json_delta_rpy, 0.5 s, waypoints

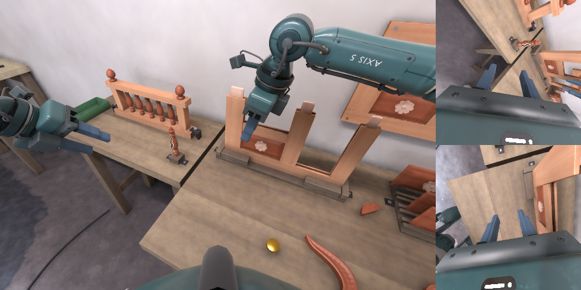R 476 -76 221, 8 21 -97, 90 -43 -2, 40. L 448 288 205, 43 -43 -79, 12 -84 53, 51. Base. Head 0 42. Camera 113 0 501, 74 0 -67, 0 -100 0

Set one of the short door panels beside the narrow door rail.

{"right": {"position": {"x": -24.9, "y": 12.1, "z": 0.3}, "rotation": {"roll": 0.1, "pitch": 0.4, "yaw": 0.1}}, "left": {"position": {"x": 0.2, "y": 0.2, "z": 0.2}}, "base": {"forward": -0.1, "left": -0.1, "turn_left": 0.0}, "head": {"pan": 0.0, "tilt": -0.2}}
